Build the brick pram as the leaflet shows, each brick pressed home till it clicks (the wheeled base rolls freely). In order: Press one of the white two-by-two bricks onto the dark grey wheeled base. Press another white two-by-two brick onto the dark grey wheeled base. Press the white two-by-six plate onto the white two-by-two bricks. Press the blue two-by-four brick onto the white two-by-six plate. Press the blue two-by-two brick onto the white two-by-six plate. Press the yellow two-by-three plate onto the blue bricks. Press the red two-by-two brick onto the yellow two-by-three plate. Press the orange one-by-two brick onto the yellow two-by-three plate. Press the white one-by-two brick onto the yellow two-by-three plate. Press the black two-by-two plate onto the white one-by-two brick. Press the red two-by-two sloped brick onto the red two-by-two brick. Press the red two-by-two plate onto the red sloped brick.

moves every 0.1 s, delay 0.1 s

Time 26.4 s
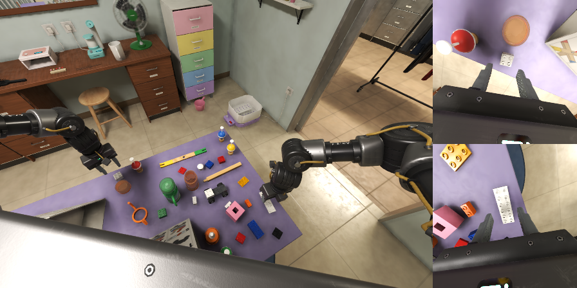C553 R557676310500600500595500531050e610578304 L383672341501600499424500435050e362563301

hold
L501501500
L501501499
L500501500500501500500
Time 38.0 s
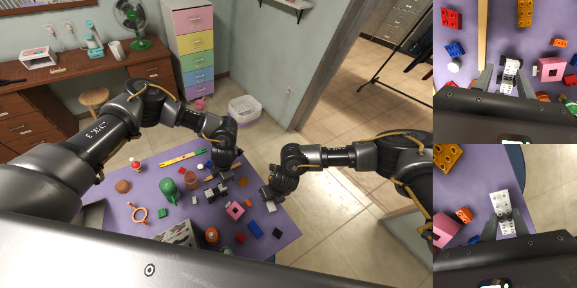C553 R557678310500600500598500520031e610581303 L506667331500600500539500408046e452571337

R487466499500518500500 L493488546500509500500
R481476499499518500500e484478515 L493490545500509500500e498479503
R475485499499518500500e475479518 L495492545500509500500
R472489499500518500500e472483517 L495494545501509500500
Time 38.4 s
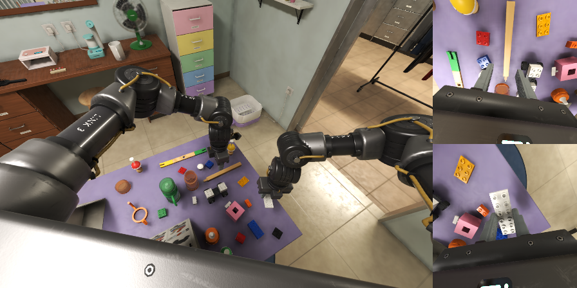C553 R550666310500600500600500495031e604573309 L503662350500600499527500404046e452564338

R471491498500518500500e471486515 L496496544501508500500
R472491499499518500500e470483514 L496498541500508500500
R472492499499518500500e472486512 L497498536500507500500
R472492499500518500500e472490510 L498499528501505500500
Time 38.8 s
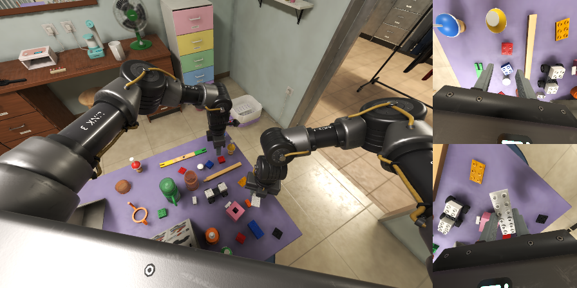C553 R537662309500600500594500466031e592568314 L501660368500600499514499401046e457562338

R472491499500518500500e471488509 L499500516
R472491499500519500500e469483509
R471491499500519500500e471483508
R471493498500518500500
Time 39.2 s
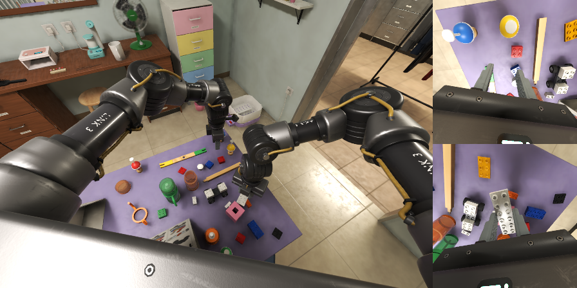C553 R525657309500600500582500442031e580564318 L501660371500600500513500401046e459562337

R471494501500518500500
R471498504500518500500e470492503
R470503508500518500500e469488503
R468509513500518500500e470495501 L500501500
